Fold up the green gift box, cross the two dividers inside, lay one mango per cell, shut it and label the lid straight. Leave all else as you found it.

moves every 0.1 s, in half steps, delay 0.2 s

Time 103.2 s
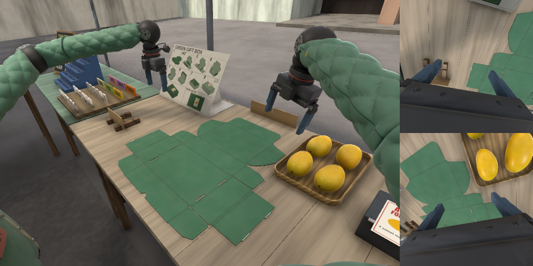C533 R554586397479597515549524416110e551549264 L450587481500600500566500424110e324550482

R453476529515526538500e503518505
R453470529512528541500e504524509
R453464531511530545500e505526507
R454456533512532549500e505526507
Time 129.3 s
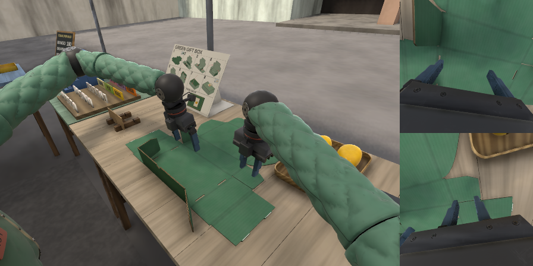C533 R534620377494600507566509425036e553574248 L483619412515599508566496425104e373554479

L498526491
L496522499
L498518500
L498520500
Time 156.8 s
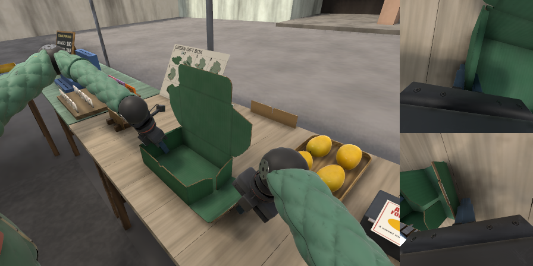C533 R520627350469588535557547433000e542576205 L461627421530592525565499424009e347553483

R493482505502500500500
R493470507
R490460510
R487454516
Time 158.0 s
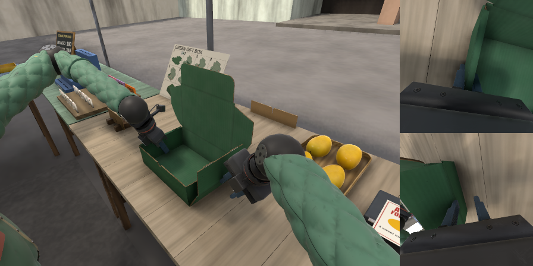C533 R512613358461580546552560439041e544574208 L461627421530592525565500424009e347553483

R466492536498500498500
R463480539488500489482
R464480537481500484500e524460582
R466488536477500481500
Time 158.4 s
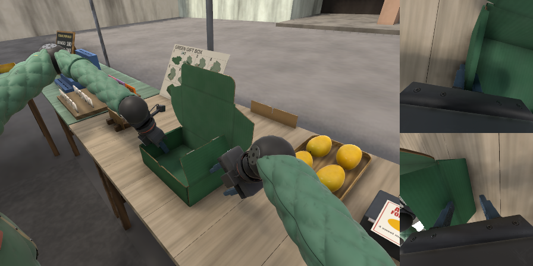C533 R507613365458576549549565442052e546575213 L461627421529592525565500424009e347552483

R472502529474500476500
R482512519470500476500
R490520508471500474500
R493522505471500474500
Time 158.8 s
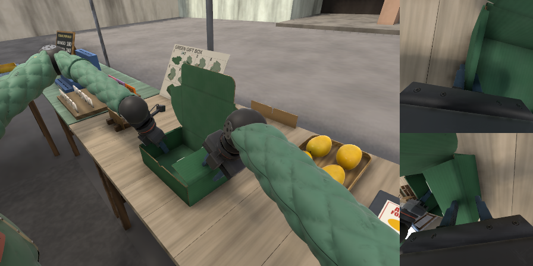C533 R501610371468587537557549433041e550566229 L461627421529592525565500424009e347553483

R495524503469500473500 L502524502
R495526503469500473496
R498528502471500474500e502466582
R500528500477500473500e500472571
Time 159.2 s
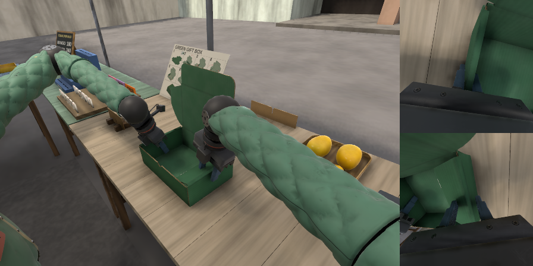C533 R500614373485597518563523426042e552559245 L461627421529592525565500424009e347553483

R504524501495500473500e498482538
R507522504514500470491
R510514502523500470494
R509514504526500471500
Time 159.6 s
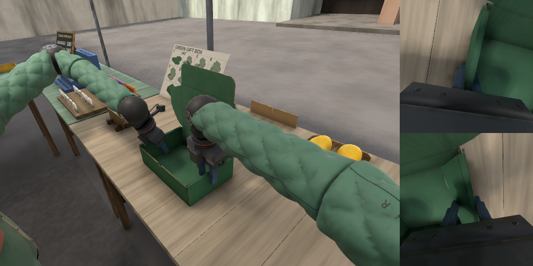C533 R500620373506600506565500424033e551552257 L461627421529592525565500424009e348552483

R509516506526500471500
R510514502524500472484
R511508496516500481500e500506492
R510504490506500493467
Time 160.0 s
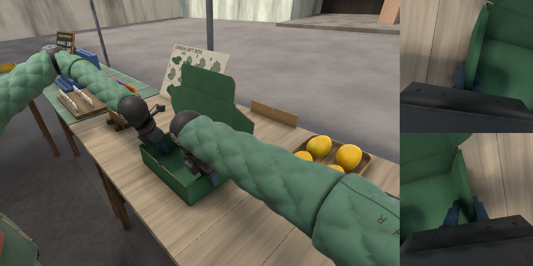C533 R502623374525595521565500424033e552553256 L461627421529592525565500424009e347552483

R508500489
R511502488
R508502491
hold
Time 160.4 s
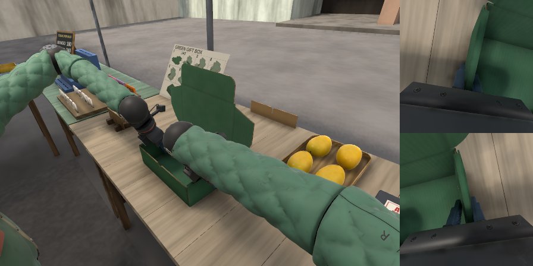C533 R504623374531591529565502424019e552554252 L461627421529592525565500424009e348552483

hold
hold
R502510498500500500497
R502518498
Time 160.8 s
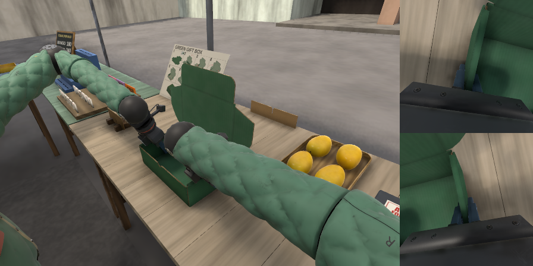C533 R504623373532591528565500424009e552554252 L461627421529592525565500424009e348552483

R502528498
R500534498500500500506
R500538498
R502536498
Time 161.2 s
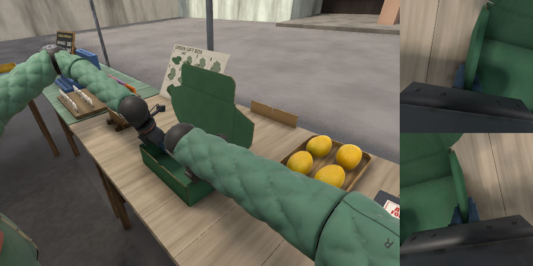C533 R504626373532591528565500424009e552555252 L461627421529592525565500424009e348553483

R502534500
R504532501
hold
hold
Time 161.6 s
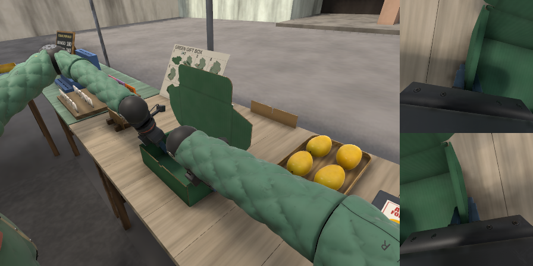C533 R504627372530592526565500424009e552556252 L461627421529592525565500424009e348553483

R502514502506500493490 L502510502
R500500502506500493516e499496506 L500498500507500493516
R500496502 L500496500
hold
hold
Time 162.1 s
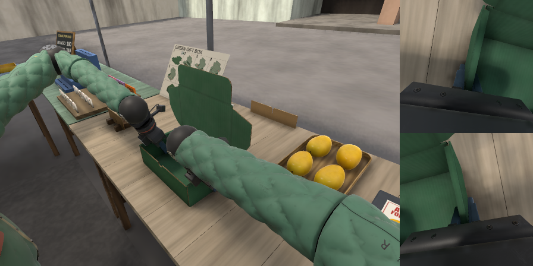C533 R504627372530592526565500424009e552555252 L461627421529592525565500424014e348552483

R496494497 L496494497
R493460494 L493460494
R491422492 L491422492501500496504e487466493
R489398492 L490398490e484450491
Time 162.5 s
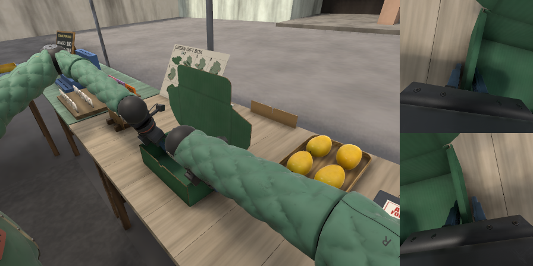C533 R504626372531591527565500424025e552555252 L461626421531591527565500424025e347552483

R493402484500498500506 L485404493502504500500
R519430459498490498500 L471438512501514504500
R549458428498482498512e487512383 L454472535500526508500
R563476413498476498500e481528355 L441492547500534510500
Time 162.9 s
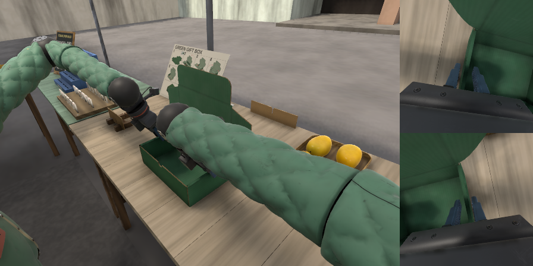C533 R503606370532591528566500425028e549545244 L458607420532591527563501423029e340542481

R565476411499474496507e472534356 L439494549502536511505
R565478421499476496500e469534373 L441494549502534511500
R573482435499476496500 L439496551502534513500
R578486467498476498500 L441494549500534512500
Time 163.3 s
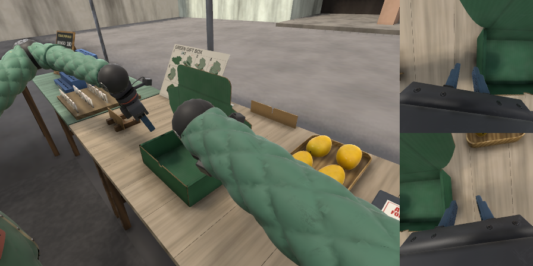C533 R514601355529590532577498436044e545549221 L448604428532593521546504411029e323547481

R586492499498474498500 L441496549500534512500e423522486
R594496528499474496500 L441496551502536513500
R595498542499476496500 L439494551502534511505
R596500548499476496500e516500540 L439494549500534510500
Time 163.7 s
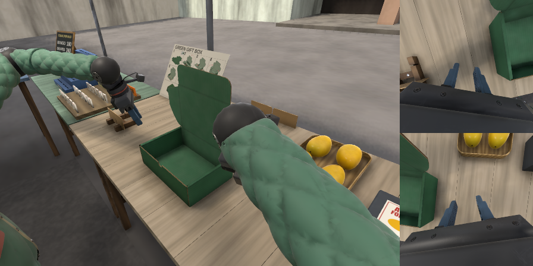C533 R533598348524590537588496453044e540556203 L434604441527595512519507402034e299554478

R599498553499474496500e519496549 L437492550502534513500
R594496558499474494500e521496557 L437492548502536513500
R587498565499476494500e524498570 L439492549502536511500
R580498576499476496500e526496581 L439492551502536511500
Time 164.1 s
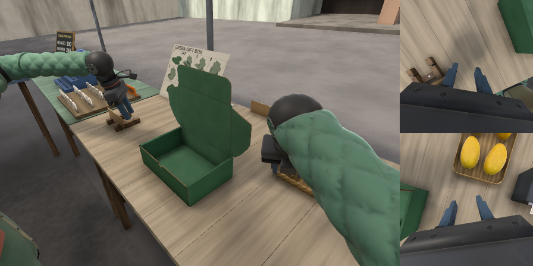C533 R554598358519590540595493470044e543556211 L422602451522597507493509401039e285559474

R575496583499474496500e526496591 L439492551502534513505
R568498587501474496500e525498597 L437494550502534513500
R557498589501476494500e522500601 L439492549502534511500
R541498596499476494500e520500610 L437490548502534511500
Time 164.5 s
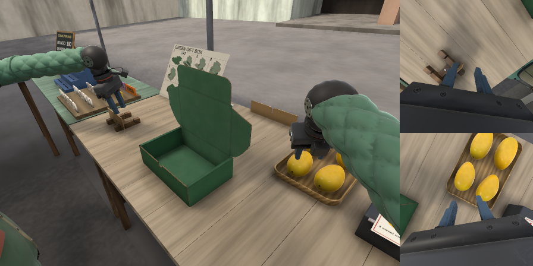C533 R571598374514590542599490488044e548555227 L409601462515599503467508406040e275564469

R523500605499474496500e517504618 L437492548502536513500
R508500612501474496500e513504625 L437492550502536513500
R499502614501476496500e508508622 L441496547502534513500
R494502611499476496500e502506627 L456512534502534511500
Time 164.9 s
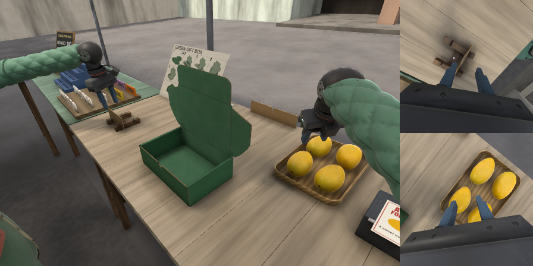C533 R579599394508590543599488507044e552555249 L396600473508600500443505418044e267568465

R493502613499474496500e497512632 L474530519502532511500
R494502611501474496500e492514629 L486526507500520508500
R495502613501474494500e485516632
R495500613501476494500e478516636
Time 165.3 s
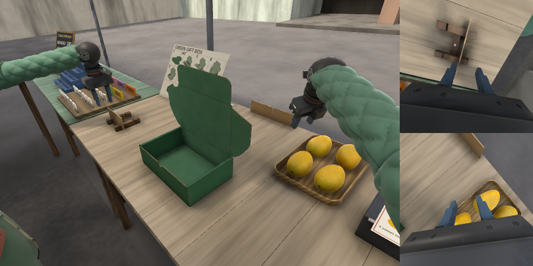C533 R579600418502590543596485525044e551556273 L388604480500600500426500433044e264570463

R494502611499476496500e469520639
R494500611499476496500e461522641
R494504607501476496500e454524644
R496522587501476496500
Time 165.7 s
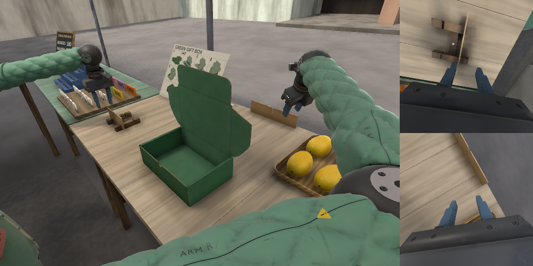C533 R578601443497590543589483543044e546558300 L388605480500600500425499434044e264570463

R495536566501476496500
R497528532501486496500 L501496496
R498510510500494498500 L501496496
hold
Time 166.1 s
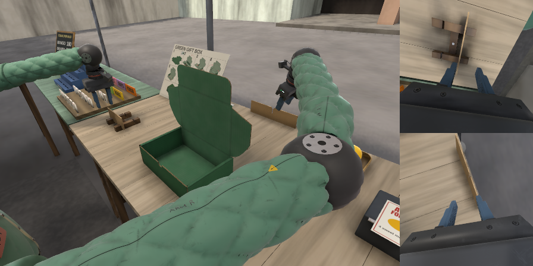C533 R577606460491591541580482557044e540563317 L388605480500600500425499434044e265570463

hold
hold
hold
hold
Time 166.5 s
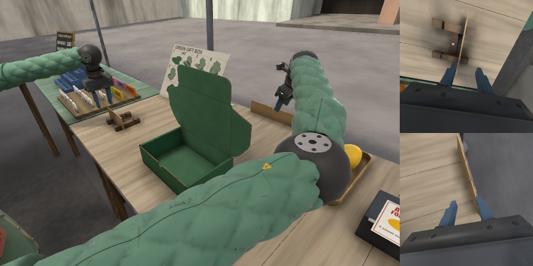C533 R577607460491591541579481558044e539563318 L388605480500600500425500434044e264570463

hold
hold
hold
R501496494
R502496492 L501496496
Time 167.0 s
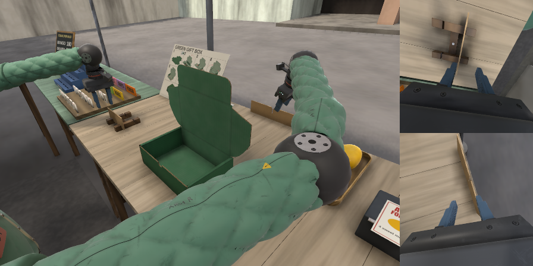C533 R577607460492591541579481558044e539563318 L388605480500600500425499434044e264570463

hold
hold
hold
R515516517 L509516504500500500491
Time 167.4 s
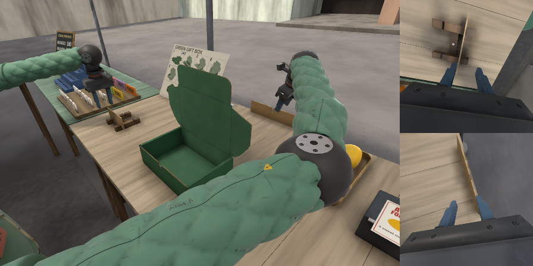C533 R578607460492591541579481558044e540563317 L388605480500600500425499434044e265570464

R532534533500500500491 L520536510500502500484
R528548532 L522548513
R517544518500500498489 L515546507500500500488
R509540504e480530537 L506538499502500498500
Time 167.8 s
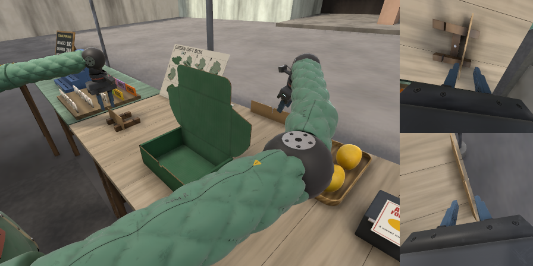C533 R582612464491591541579481558035e537566323 L391610481499600499425499434028e266570464

R504536499e482526537 L501532494
R502522498e482520537 L499520496
R500506500
hold
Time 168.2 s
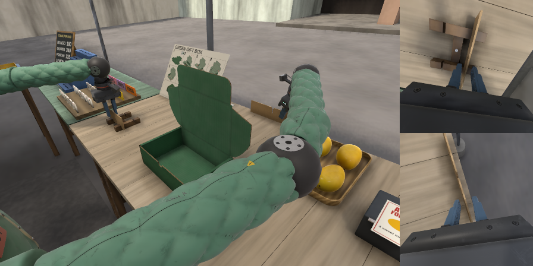C533 R584621466492591541579481558028e534571328 L392619482500600500425500434022e267571465

R499498496500500500472 L501496496500500500478
L501496496
hold
hold
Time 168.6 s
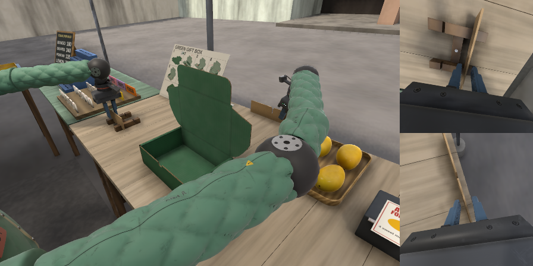C533 R584621467492591541579481558027e534571328 L392619482500600500425500434021e267571465

hold
hold
R499494496 L498494498
R497484495 L498484498
R495468493 L499472496500498500500
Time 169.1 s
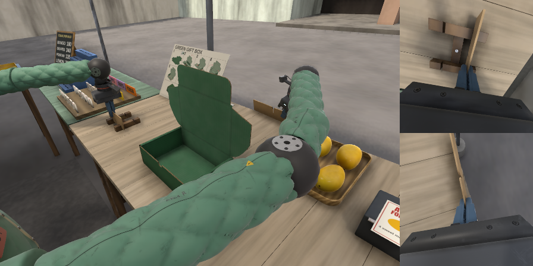C533 R584621467492591541579481558002e534571328 L392619482500600500425500434002e267571465

R493434493 L499450496500484500500
R494404489500500502500 L497434493500470500500
R489402475e494458509 L500430490500462502500
R487422454498498502500 L505438487500460502500
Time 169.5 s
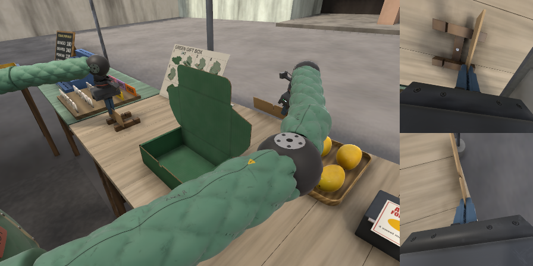C533 R583612466492591541579481558002e535566327 L392612482500600500430500429002e267570465

R487454424 L515452477500462500500
R486476399499498504500 L525464466500462500500e529478516
R491492386 L534478454500462500500e537470518
R495494385499498504500e537504399 L541488449500462500500e542474523
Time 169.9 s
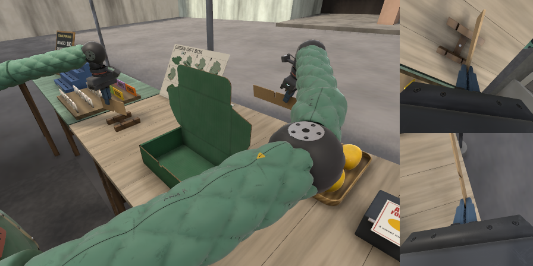C533 R581598454491591540579482559002e542559310 L394601479500600500453500412002e271567467

R497496383497498504500e530504402 L543494448500460500500e550474525
R495494387497498504500e525504407 L544496446498462500500
R495498385e522510404 L544496444498462500500
R497498383497498504500e516510403 L544494444500462500500
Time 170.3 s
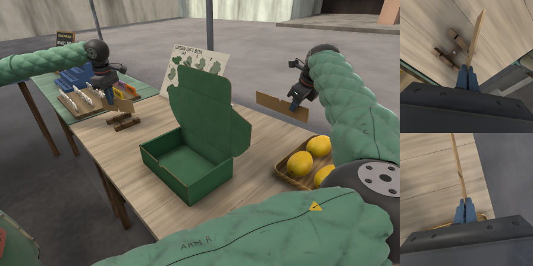C533 R579598431489591539578484560002e550558285 L402599468500600500479500402002e279561471

R498498381e512510402 L545496442500460500500
R497498383e509510408 L544494444500460500500
R497496383497500504500e505514407 L546496444500460500500
R497498385e500512410 L544496444500462498500
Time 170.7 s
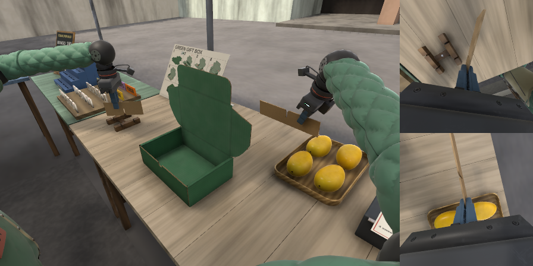C533 R578597408488592538578485561002e552559261 L412599457500600500508500400002e289556475

R497496383497498504500e497514407 L547496442500462498500
R497496383e493516407 L545494442500462500500
R497496383e488512408 L546494444500460500500
R497498385497498504500e485510413 L544496446498460500500
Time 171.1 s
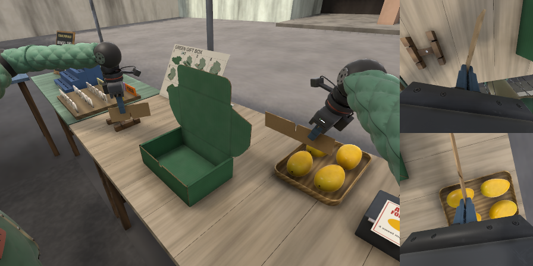C533 R578597387486592537578487561002e552560245 L420599447500600500531500405002e298551477

R495496387 L544496446498462500500
R488496391 L541496449500464500500
R474498397 L525498466500478500500
R458498408497498504500 L507496487500492498500
